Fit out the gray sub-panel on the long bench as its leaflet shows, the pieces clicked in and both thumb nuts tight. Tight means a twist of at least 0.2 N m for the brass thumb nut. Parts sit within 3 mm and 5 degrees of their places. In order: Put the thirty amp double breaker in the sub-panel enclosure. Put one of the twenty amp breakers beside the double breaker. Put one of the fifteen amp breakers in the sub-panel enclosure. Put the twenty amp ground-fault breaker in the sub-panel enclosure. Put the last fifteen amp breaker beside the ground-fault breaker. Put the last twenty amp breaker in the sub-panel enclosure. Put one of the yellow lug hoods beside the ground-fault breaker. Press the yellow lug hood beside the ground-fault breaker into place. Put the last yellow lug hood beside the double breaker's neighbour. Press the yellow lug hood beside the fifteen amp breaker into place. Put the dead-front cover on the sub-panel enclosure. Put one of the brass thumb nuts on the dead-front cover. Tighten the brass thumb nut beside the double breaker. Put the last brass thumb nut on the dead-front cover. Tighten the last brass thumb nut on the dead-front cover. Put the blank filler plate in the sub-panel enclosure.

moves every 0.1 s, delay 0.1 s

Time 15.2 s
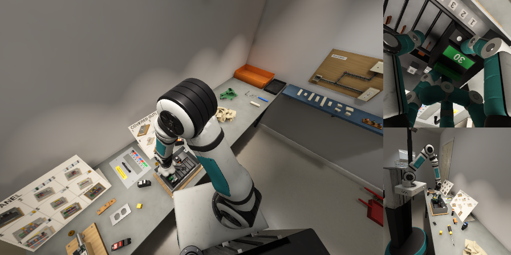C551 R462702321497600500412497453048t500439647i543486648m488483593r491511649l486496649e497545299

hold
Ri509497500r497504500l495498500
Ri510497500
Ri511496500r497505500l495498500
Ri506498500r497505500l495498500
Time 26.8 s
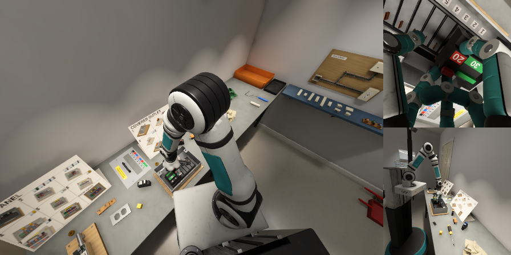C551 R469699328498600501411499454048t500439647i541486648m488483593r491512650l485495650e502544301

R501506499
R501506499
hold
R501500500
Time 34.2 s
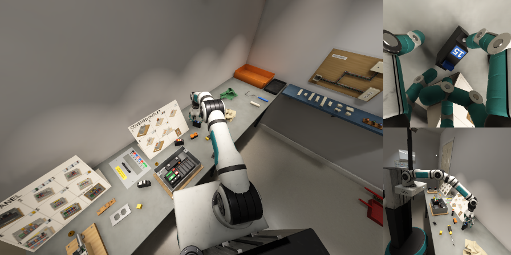C551 R504711444500600500434500425055t500439647i552483647m488483593r486520647l477492647e521601355

R501506500
hold
hold
hold
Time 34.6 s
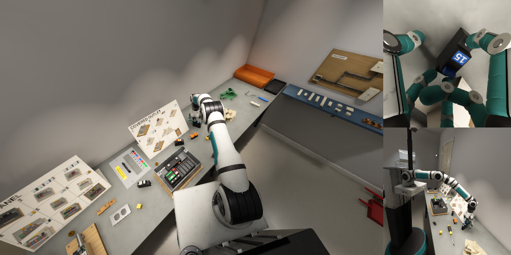C551 R504714444500600500434500425055t500439647i552483647m488483593r486520647l477492647e521603356

hold
Ri491503500r503496500l505502500
hold
Ri492503500r503496500l505502500
Ri492503500r503496500l505502500
Ri492503500r503496500l505502500
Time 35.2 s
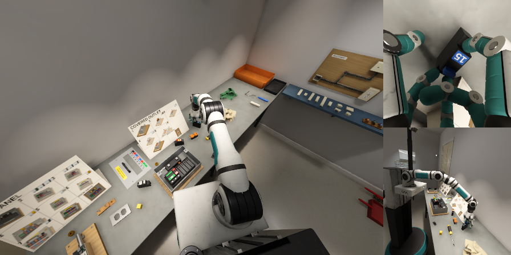C551 R504714444500600500434500425052t500439647i544485647m488483593r488516647l481494647e521603356

Ri492503500r503496500l505502500
Ri492503499r503496500l505501500
Ri490504498r503496500l506501500
Ri489504497l506500499
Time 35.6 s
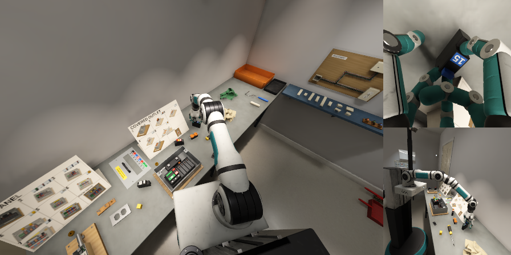C551 R504714444500600500434500425050t500439647i541487648m488483593r490514648l484495649e521603356

Rr504496500l508500498
Ri488503497r505495499
Ri488502497r505495498
R501497499
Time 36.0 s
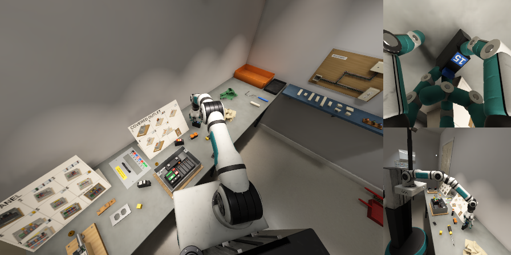C551 R504714444500600500434500425049t500439647i541487648m488483593r491512650l486496650e521603356

R501486499
R501473499
R501459499500501500500
R500452497500502500500
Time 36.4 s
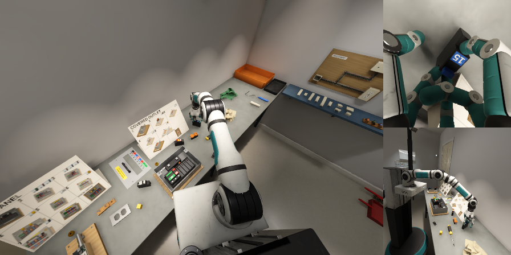C551 R504706444500600500434500425048t500439647i541486648m488483593r491512650l485495650e521595354

R497447488500503500500
R494449476500504500500
R490461461500505500500
R487475449499505500500
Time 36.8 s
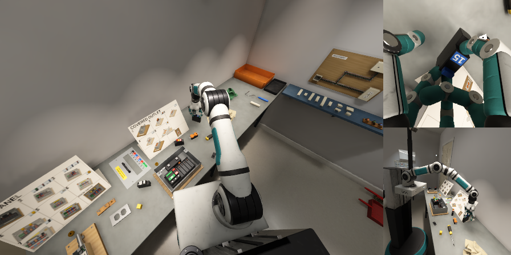C551 R501684435500600501430501429048t500439647i541486648m488483593r491512650l485495650e520575345

R485486441499505500500
R484492438499506500500
R483496436499506500500
R483498436499506500500
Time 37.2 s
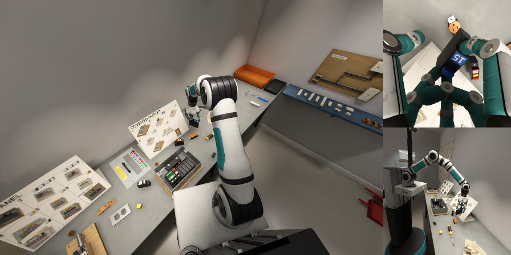C551 R495681413500600501424501434048t500439647i541486648m488483593r491512650l485495650e518557330

R483499436499506500500
R483499436499506500500
R483499436499506501500
R484499436499506501500
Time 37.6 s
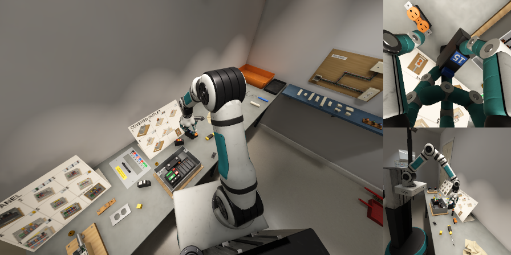C551 R488680385500600501419501442048t500439647i541486648m488483593r491512650l485495650e517545316

R484499437499506500500
R484499439499505500500
R485499442499504500500
R486499447499504500500
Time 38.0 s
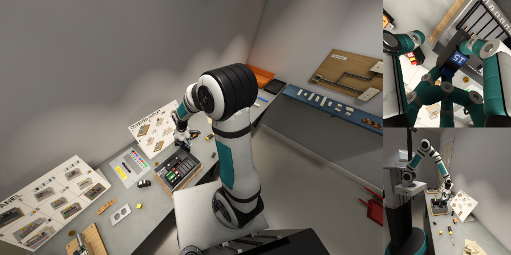C551 R481681359500600500414500448048t500439647i541486648m488483593r491512650l485495650e516539302

R488500453499503500500
R490501459500502501500
R492504465500502501500
R493505471
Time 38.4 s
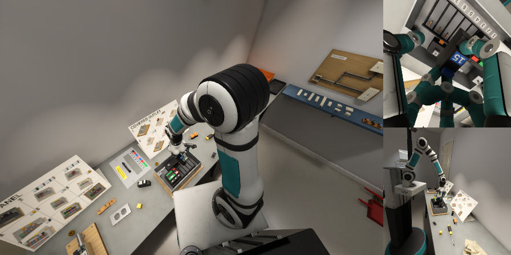C551 R476681340500600501412500452048t500439647i541486648m488483593r491512650l485495650e516536294

R496504483
R499501494499500500500
hold
hold
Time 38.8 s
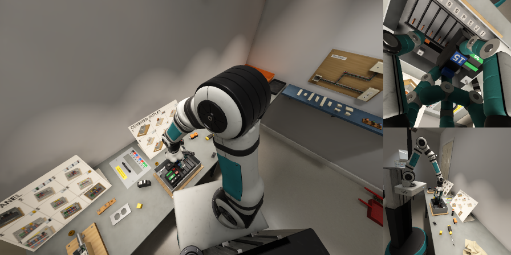C551 R474683333500600500412500453048t500439647i541486648m488483593r491512650l485495650e515536293

R501508499
R501518499501500501500
R500524499
R500524499502501501500
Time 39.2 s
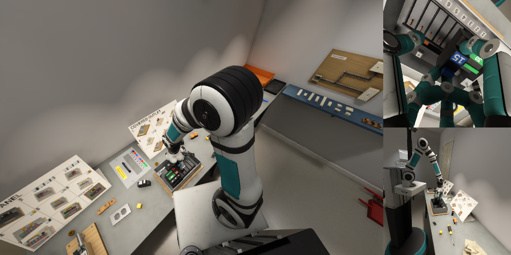C551 R474688333499600501412500453048t500439647i541486648m488483593r491512650l485495650e510539297

R500521498
R500517498
R500513499
R501510499
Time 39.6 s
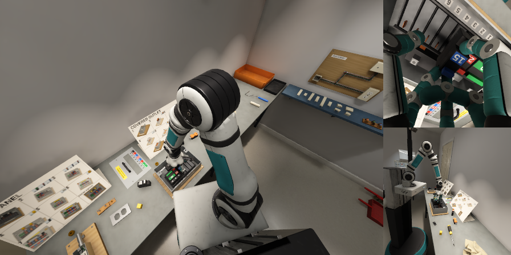C551 R473697333499600502411500454048t500439647i541486648m488483593r491512650l485495650e505543302

R501507498
R501506499
R501506499
R501506499
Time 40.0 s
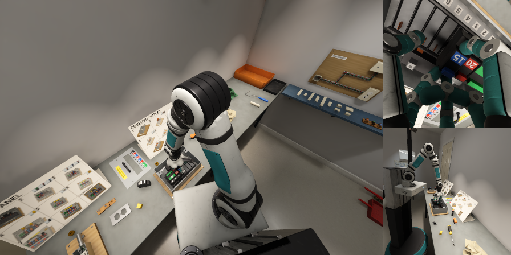C551 R473701333499600502411500454048t500439647i541486648m488483593r491512650l485495650e502545304

R501503500
hold
hold
hold
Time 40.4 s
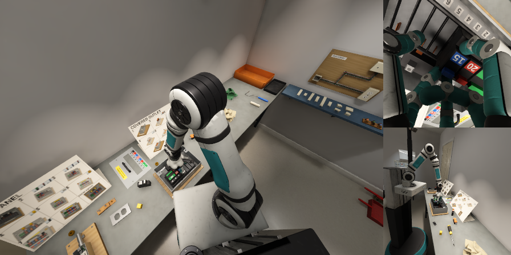C551 R473702333499600502411500454048t500439647i541486648m488483593r491512650l485495650e502545305

R501505499
R501509499
R502514499
R502519499i492503499l505500498
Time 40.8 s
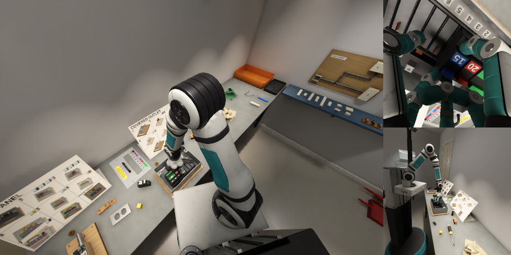C551 R472703334499600503411500454047t500439647i543485647m488483593r493511649l487495649e500546306

R503520498r501498499
hold
hold
R504510497
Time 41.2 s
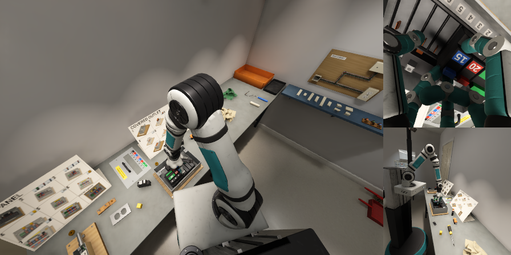C551 R472704334499600503411500454047t500439647i544485646m488483593r494511648l488494648e500546307

R504502497
R503498497
R502496498
R502496499i492503499l506500498
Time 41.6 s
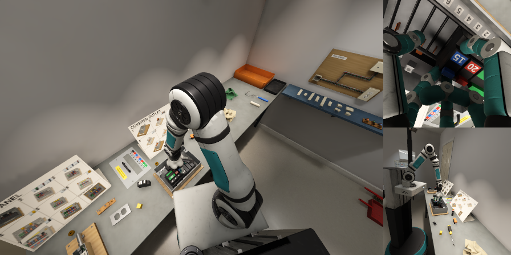C551 R473702333499600502411500454048t500439647i541485648m488483593r491511649l485495650e502545305

Rr504498498
Ri493503499r503498498
Ri493502499l505500498
Ri509497500r497504500l495498500
hold
Rr497505500l495498500
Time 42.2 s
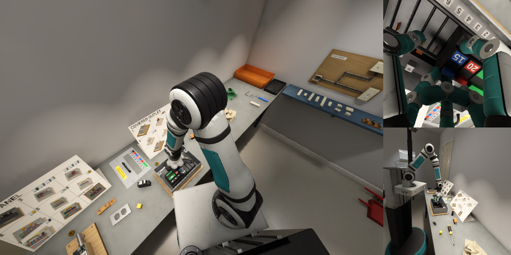C551 R473702333499600502411500454049t500439647i545485648m488483593r490513649l484495650e502545305

Ri508498499r497505500l495498500
Ri504499499r497505500l495499500
Ri502500499l495499500
Rr499503499l496499500
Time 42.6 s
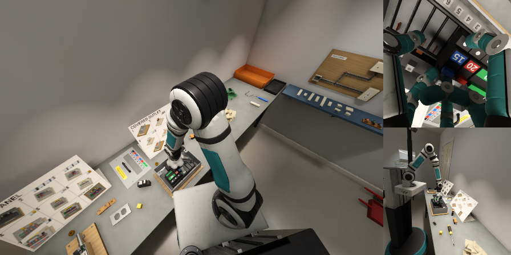C551 R473702333499600502411500454054t500439647i553482648m488483593r486518649l478493650e502545305

Rl497499499
Rr500500499
Rr500500499l500500499
Rl501500498
Rr500500499l502501498
hold
R501498499
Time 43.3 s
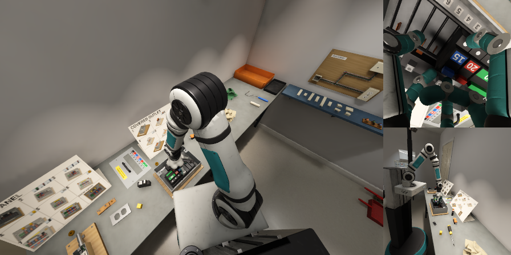C551 R473702333499600502411500454055t500439647i553483647m488483593r486520647l477493647e502545305

R501488499
R501478501
R501477511500496500500
R500482524500491499500
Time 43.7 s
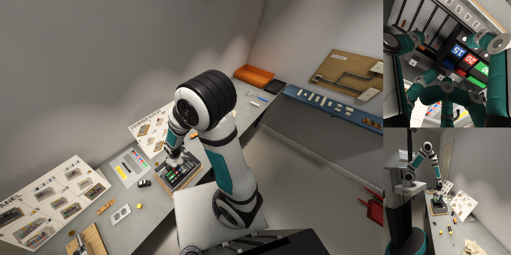C551 R473695335499600502412500452055t500439647i553483647m488483593r486520647l477493647e507541301

R497489540500484499500i500500499
R496496551500477499500
R496499557500472499500
R496499559500469499500
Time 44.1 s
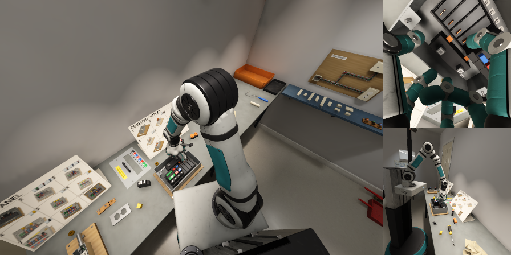C551 R471692355499600502432501427055t500439647i552483646m488483593r486520647l477493647e507545309

R496499557500468500500
R496500555500469500500
R496502550500472500500
R497504545500476500500
